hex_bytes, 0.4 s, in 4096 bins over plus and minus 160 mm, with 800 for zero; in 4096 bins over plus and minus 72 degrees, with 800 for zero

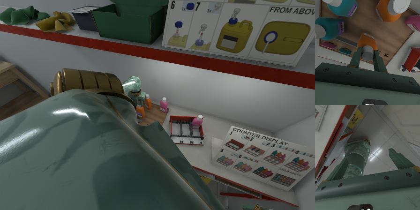R 399 603 -113, 0 100 0, 55 0 -84, 110. L -139 612 491, 0 100 0, 98 0 -21, 31. Base. Head 57 51. Camera 790, 0 78 62, 100 0 0

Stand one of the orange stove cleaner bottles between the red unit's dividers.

8008008008008008000006EDB1864B7FB805AB7CF1800800800800800
